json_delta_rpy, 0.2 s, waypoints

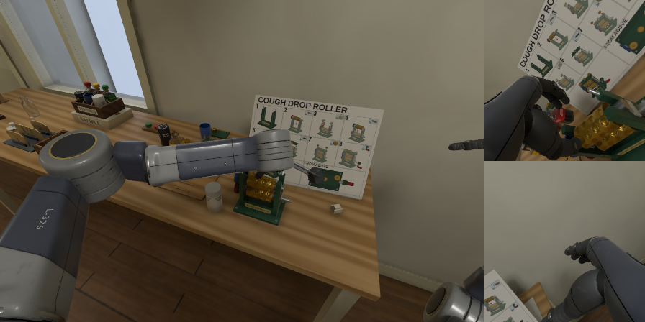R 536 -488 311, 77 30 -57, 36 -93 0, 96, tips 15 -12 123, 21 106 124, 4 106 125, -13 107 122, -28 104 102. L 595 -40 181, 31 27 -91, -91 36 -20, 55, tips 15 -12 124, 24 -81 125, 6 -82 126, -10 -40 66, -21 -39 60. Base. Camera 120 1 579, 78 3 -63, 4 -100 0

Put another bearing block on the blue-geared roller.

{"right": {"position": {"x": 0.2, "y": 0.9, "z": 0.3}, "rotation": {"roll": 0.2, "pitch": 0.1, "yaw": 0.3}, "thumb": {"thumb_x": 0.0, "thumb_y": 0.1, "thumb_z": 0.0}, "index": {"index_x": 0.0, "index_y": -0.1, "index_z": 0.0}, "ring": {"ring_x": 0.0, "ring_y": -0.1, "ring_z": 0.0}}, "left": {"position": {"x": 0.0, "y": 0.0, "z": 14.0}, "rotation": {"roll": 0.0, "pitch": 0.1, "yaw": 0.1}, "grip": 0.58, "thumb": {"thumb_x": 0.0, "thumb_y": -0.2, "thumb_z": 0.0}, "index": {"index_x": 0.0, "index_y": 0.2, "index_z": 0.0}, "middle": {"middle_x": 0.0, "middle_y": -0.7, "middle_z": 0.0}, "ring": {"ring_x": -0.1, "ring_y": 0.0, "ring_z": -0.5}, "little": {"little_x": 0.2, "little_y": 0.0, "little_z": 0.1}}, "base": {"forward": -0.1, "left": 0.3, "turn_left": 0.0}}
